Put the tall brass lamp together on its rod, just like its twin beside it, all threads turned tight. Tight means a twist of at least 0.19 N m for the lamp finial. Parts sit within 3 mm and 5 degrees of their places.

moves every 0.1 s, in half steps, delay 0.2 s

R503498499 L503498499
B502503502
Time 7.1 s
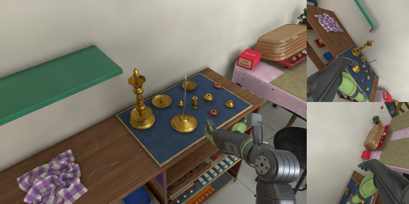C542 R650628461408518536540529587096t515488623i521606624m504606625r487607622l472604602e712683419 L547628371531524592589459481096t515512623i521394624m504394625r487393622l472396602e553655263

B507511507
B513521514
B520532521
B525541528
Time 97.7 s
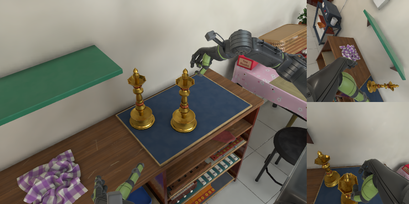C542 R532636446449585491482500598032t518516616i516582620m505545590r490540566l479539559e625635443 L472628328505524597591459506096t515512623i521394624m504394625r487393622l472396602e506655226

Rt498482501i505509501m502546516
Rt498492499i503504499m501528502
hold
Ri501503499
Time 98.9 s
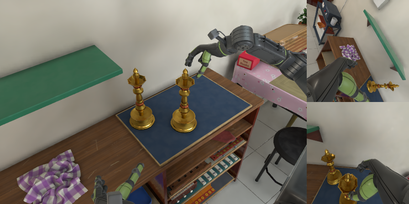C542 R532633447454587485460494592061t515509625i523585626m506586625r490540566l479539559e628633443 L472628328505524597591459506096t515512623i521394624m504394625r487393622l472396602e506655226

R496486502511464497500t500502500i500499500m500498500
R494488501513464498500t500507499i500496499m500496499r500501498l500500499
R493488503513464498500t500499500i500498500m500498500r500501500l500500501
R493488503512464496500t500506499i500494499m500494499r500500499l500500499
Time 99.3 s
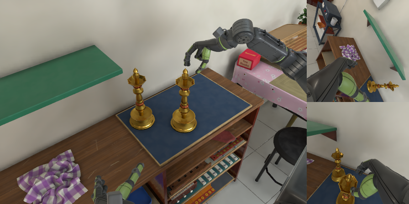C542 R531631447461590481437489577045t515518625i523577625m506578625r490540566l479539559e629633443 L472628328505524597591459506096t515512623i521394624m504394625r487393622l472396602e506655226

R492488502512464496500t499500500i500498500m500498500r500500501l500500501
R492488502511464497500t500506499i500498499m500498499l501500500
R492490502511464497500t500499500i500501500m500501500
R492490502511462497500
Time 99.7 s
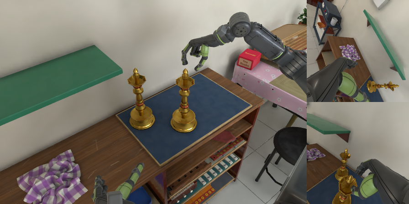C542 R529629448469593479419485556036t515522624i523573625m506573625r490540566l479539559e626632443 L472628328505524597591459506096t515512623i521394624m504394625r487393622l472396602e506655226

R492492502512462496500i500501501
R492492502514464497500
R489490503513464498500
R489492503511464497500
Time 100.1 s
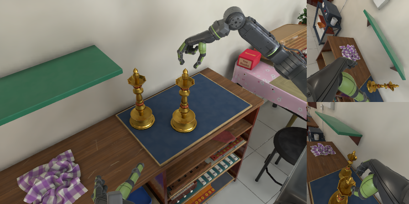C542 R527628448478595479406484530038t515521624i523574625m506574625r490540566l479539559e621631443 L472628328505524597591459506096t515512623i521394624m504394625r487393622l472396602e506655226

R490494501512464496500
R492492502512464496500
R492494502511464497500
R490494501511464497500
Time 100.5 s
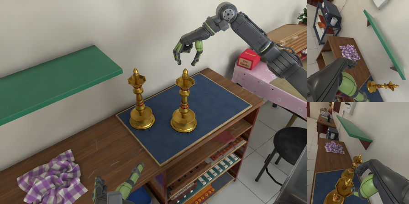C542 R525627449486597482401486503038t515520624i523574626m506574625r490540566l479539559e613628442 L471628328505524597591459506096t515512623i521394624m504394625r487393622l472396602e506655226

R490494501514464497500
R490494501514464497500
R490496501512464496500
R489496503511464497500
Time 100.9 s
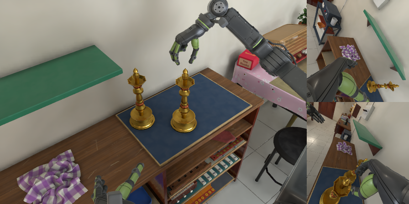C542 R522626450492599487404489475038t515520624i523574626m506574625r490540566l479539559e604623439 L471628328505524597591459506096t515512623i521394624m504394625r487393622l472396602e506655226

R489494503511464497500
R490496501512464496500
R491496499514464497500
R493498500511466497500
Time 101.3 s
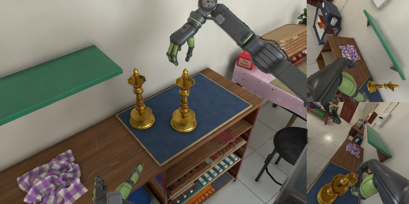C542 R520625451498600494414495449038t515520624i523574626m506574625r490540566l479539559e593616434 L471628328505524597591459506096t515512623i521394624m504394625r487393622l472396602e506655226

R494498501508474498500
R497498501506484499500
R502498501504492500500
hold
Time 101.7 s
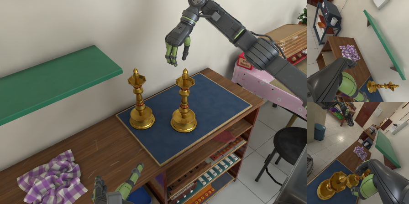C542 R518625451500600499426500433038t515520624i523574626m506574625r490540566l479539559e585608428 L471628328505524597591459506096t515512623i521394624m504394625r487393622l472396602e506655226

hold
hold
hold
R511522493
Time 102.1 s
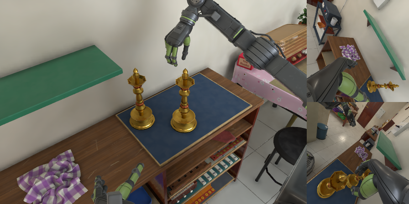C542 R518625451500600501426500432038t515520624i523574626m506574625r490540566l479539559e585608428 L472628328505524597591459506096t515512623i521394624m504394625r487393622l472396602e506655226

R522548483499500497500
R530558481e554572543
R529548476i500498500
R525534475t500511501i500487500m500489501
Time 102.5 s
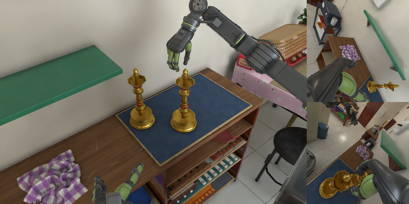C542 R521633448502600501426502432038t515520624i523574626m506574625r490540566l479539559e592619434 L471628328505524597591459506096t515512623i521394624m504394625r487393622l472396602e506655226

R515520483
R509508494t500512500i500493500m500488500
R506502499t500500499i500498499m500501499
R504502500t501505497i499496498m500500498r500500498l500500499
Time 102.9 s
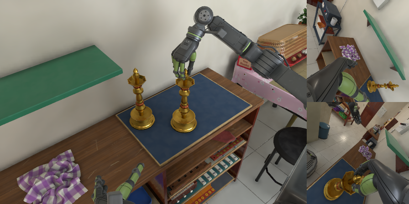C542 R524638445501600501426501432020t515529625i524564626m506564626r490540566l479539559e598626437 L471628328505524597591459506096t515512623i521394624m504394625r487393622l472396602e506655226

R504504500t502511495i499493497m500497497r500500497l500500497
R504504500i499494498
Rt501508498i499494498m500496499r500500497l501500497
Rt501510498i499493498m500495499r500500497
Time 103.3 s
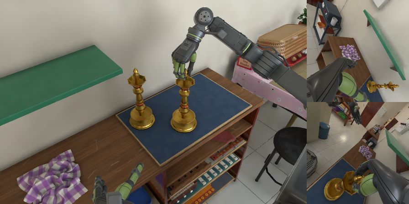C542 R524639445501600500426501432018t515531623i524564625m506565624r490540563l479539557e598626438 L471628328505524597591459506096t515512623i521394624m504394625r487393622l472396602e506655226

Rt501511497i499492498l501501498
Rt502513496i499491498m500494498r500500497l500500498
R503500502500528500500t503522492i498487496m500490496l500500498
R503500502500568500500t503526490i498485495m500488495r500501497l500500498
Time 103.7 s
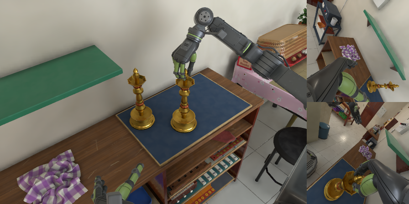C542 R524639445501600500426501432018t515531623i524563625m506564624r490540560l479540554e598626438 L471628328505524597591459506096t515512623i521394624m504394625r487393622l472396602e506655226

R504500500500594500500t504527490i497485495l500501498
R504500500498602499500m499488495
R504500500498604499500i497484495m499487495r500501499l500501499
R504500500498604499500i497484494l500501499
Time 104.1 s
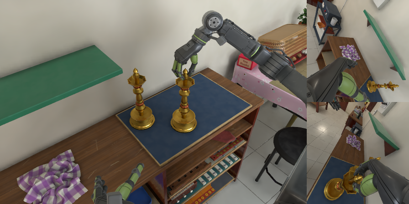C542 R524639444502600500401502486017t514532623i524563625m506564624r490541557l479540552e609630441 L472628328505524597591459506096t515512623i521394624m504394625r487393622l472396602e506655226

R503502499500604500500
R503502499500604500500r499501499l500501499
R504502500498604499500e461474490
R503502499498604499500e448460485
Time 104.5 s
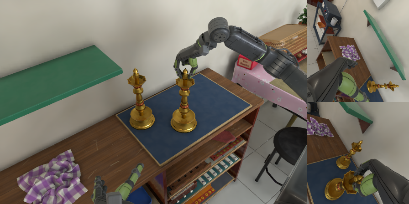C542 R524639444501600499419501558017t515532623i524563625m505564624r490542557l478541551e610628441 L471628328505524597591459506096t515512623i521394624m504394625r487393622l472396602e506655226

R503502499499604497500e447434479
R503504499498604496500e447420472
R503504499497604498500e443414463
R504504498497604498500e439408450
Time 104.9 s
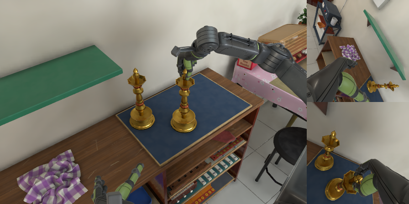C542 R524639444500600499481501598017t515532624i524563625m505563624r490542556l478542551e599616437 L471628328505524597591459506096t515512623i521394624m504394625r487393622l472396602e506655226

R504506498498604496500e438404436
R504506498499604497500e432414423
R504502498498578499500e446446436
R504502498497538501500
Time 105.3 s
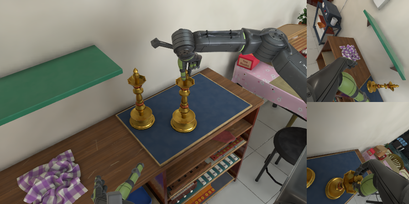C542 R524639445499600500554501584017t515531624i524563625m505563624r490542556l478542551e587597425 L471628328505524597591459506096t515512623i521394624m504394625r487393622l472396602e506655226

hold
hold
R504502498498500499500t503526490m500490496r500501500
R503504499499504497500t501513496i499493498m500495498e489496491
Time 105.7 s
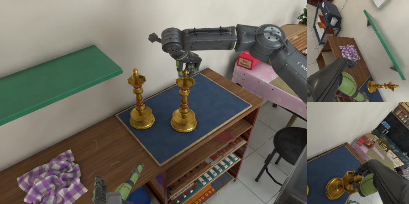C542 R524639445499600500567501574017t516531624i524563625m505563624r490542556l478542551e584594421 L471628328505524597591459506096t515512623i521394624m504394625r487393622l472396602e506655226

R503504499500498496500t499500500i500501500m500501500r500499500e490492489
R503502499500462496500t500498500i500503500m500502500r500499500e525474501
R503502499499420497500t500497500i500504500m500504500e561462519
R506498499497400501500
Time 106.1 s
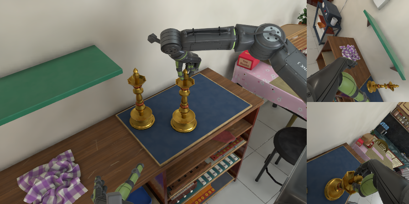C542 R524640445502600501560498580021t515529624i524565625m505565624r490542556l478542550e584591420 L471629328505524597591459506096t515512623i521394624m504394625r487393622l472396602e506655226

R507496497497396501500
R504496498499396502500t500499500m500499500l500500501
R503496499500396500500t500498500i500501500m500500501r500499504l501498502
R503496499500396500500m501501501l501498505
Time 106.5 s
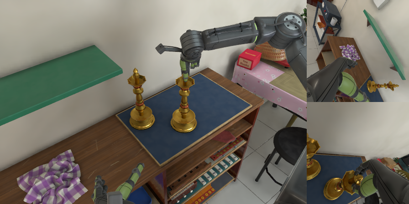C542 R525640445502600500490500599025t515527624i524567625m505567624r490542556l478542551e603589429 L472628328505524597591459505096t515512623i521394624m504394625r487393622l472396602e506655226

R504496500499396502500r500499507l500499503e579534535
R504496500499398502500l500499506
R503496502499402502500r500499504
R505498503499404502500r500500502
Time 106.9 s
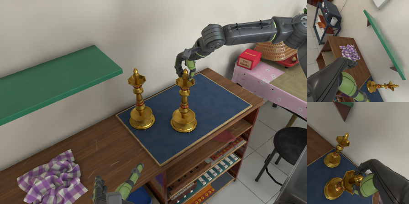C542 R525640444502600500424502564028t515525624i524568625m506568625r490541563l478540556e619596436 L471628328505524597591459506096t515512623i521394624m504394625r487393622l472396602e506655226

R504498505499404502500r500500502
R502498504499404502500e483558516
R502500501500402500500i500499500m500499500l501500501
R503502499500400500500t500503500i500496500m500495500
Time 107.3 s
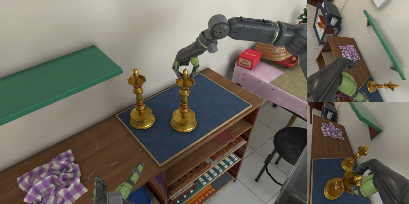C542 R525639445502600500400502499028t515525624i524568625m506568625r490540566l478539559e621607440 L472628328505524597591459506096t515512623i521394624m504394625r487393622l472396602e506655226

R503498499500398500500i499500500
R503500499501422503500t500503501i500501500m500500499
R504500498501462503500t500500501i500499500m500499500
Rt500507498i500494499m500495498r500500499l500500499
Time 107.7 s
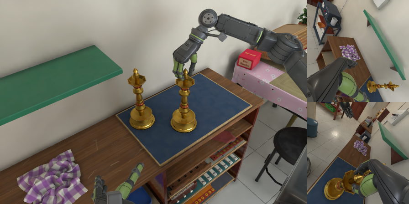C542 R524640445501600500423501436024t515528624i524568625m506565625r490540566l479539560e607613439 L471628328505524597591459506096t515512623i521394624m504394625r487393622l472396602e506655226

Rt501517495i499489498m500489497r500500497l500500497
Rt501512496i499493498m500491497l501500497
Rt501512496i499494498m500490496r500500497
R503498502501526498500t501515495i499493498m499489496r500500497l501501497
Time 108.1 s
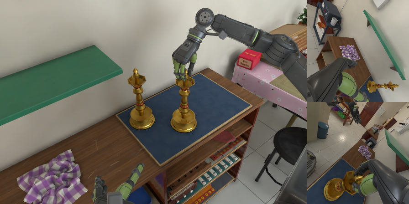C542 R525640445501600500426501433019t515531624i524564625m507565625r490540564l479539557e607613439 L472628328505524597591459506096t515512623i521394624m504394625r487393622l472396602e506656226

R503496502501568498500t502518494i498492497m499488495e561488512
R504496500500594500500t502520493i498491497m499488495r500500497l500500498
R504496500499600502500t502522492i498489497m500487495r500500497l500500498
R504496500499598502500t502526490i498487496m500484493l500500498
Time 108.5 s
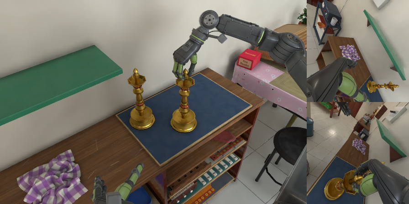C542 R525640444502600500405502468018t516531623i524564625m506564625r490540561l479540554e616611441 L471628328505524597591459506096t515512623i521394624m504394625r487393622l472396602e506655226

R503496499502598501500r500501497l500501498e524458491
R503496499502600501500m499484493
R503496499500602500500l500501499
R503498499500602500500e457454478
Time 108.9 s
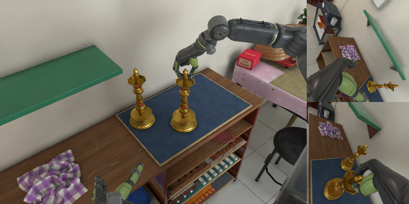C542 R525640444502600500408501539018t516531624i524563625m507564625r490541557l479540552e622604439 L471628328505524597591459506096t515512623i521394624m504394625r487393622l472396602e506655226

R503498499500604500500t501523491i498488496m499485494r499501499l500501499
R503498499500604500500t500517494i499492497m499488495
R502498501500604500500r500502499e415468462
R502498501500604500500
